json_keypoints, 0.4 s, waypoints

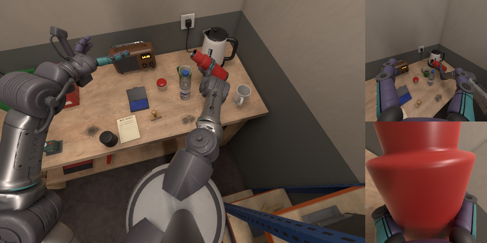R 216 -690 989, 39 -92 -1, -57 -25 78, 60, tips 0 -38 94, 8 33 96, -8 33 96. L 306 -220 1397, 14 -96 -25, -99 -14 0, 83, tips 0 50 96, 8 -49 97, -8 -49 96. Camera 11 -53 1644, 21 -36 -91, -86 -50 0
{"right": {"points": [169.6, -579.7, 990.2, 239.4, -680.2, 958.0, 193.5, -700.2, 1020.6], "thumb": [0.0, -38.2, 94.1], "index": [7.6, 33.2, 96.3], "middle": [-7.6, 33.1, 96.4]}, "left": {"points": [289.0, -104.4, 1426.7, 254.6, -226.9, 1397.2, 356.8, -212.1, 1397.0], "thumb": [0.0, 50.1, 95.6], "index": [7.6, -49.0, 96.6], "middle": [-7.6, -49.0, 96.4]}}

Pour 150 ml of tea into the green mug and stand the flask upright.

{"right": {"points": [141.6, -589.4, 1004.6, 210.8, -691.0, 985.4, 160.7, -711.0, 1022.7], "thumb": [0.0, 8.4, 78.4], "index": [7.6, -2.3, 86.6], "middle": [-7.6, -2.4, 86.7]}, "left": {"points": [288.8, -104.0, 1426.8, 254.4, -226.5, 1397.3, 356.5, -211.7, 1397.2], "thumb": [0.0, 49.7, 95.6], "index": [7.6, -49.0, 96.7], "middle": [-7.6, -48.3, 96.5]}}
